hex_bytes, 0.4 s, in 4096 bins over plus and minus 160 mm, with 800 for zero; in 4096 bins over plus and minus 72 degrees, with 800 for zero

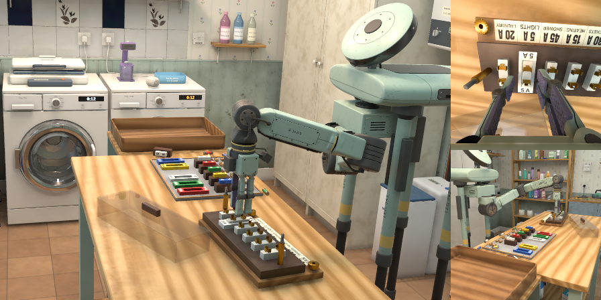R 73 606 1541, -1 100 0, 45 0 -89, 40. Base. Camera 708, 2 28 96, 100 -6 0

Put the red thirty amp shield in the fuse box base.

83C5485AF7FB80A641553800800800
